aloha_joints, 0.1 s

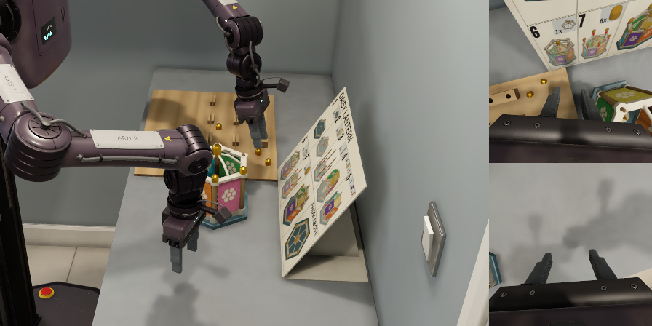R joints 66 44 -87 86 -74 -16 140, 481 -232 96, -1 0 -100, -19 -98 0, 64. L joints 83 40 -107 86 -56 -13 125, 569 202 132, 25 -4 -97, -15 -99 0, 34. Torso joints 852. Base. Camera 768 -1345 1123, -13 82 -57, 98 18 4
[1.444, 0.703, -1.865, 1.493, -0.974, -0.223, 2.179, 0.31, 1.145, 0.777, -1.520, 1.497, -1.293, -0.276, 2.440, 0.58, 0.852, 0.000, 0.000, 0.000]

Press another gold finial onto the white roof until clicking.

[1.403, 0.740, -1.903, 1.433, -0.887, -0.214, 2.121, 0.31, 1.144, 0.776, -1.521, 1.496, -1.291, -0.277, 2.439, 0.58, 0.853, 0.000, 0.000, 0.000]
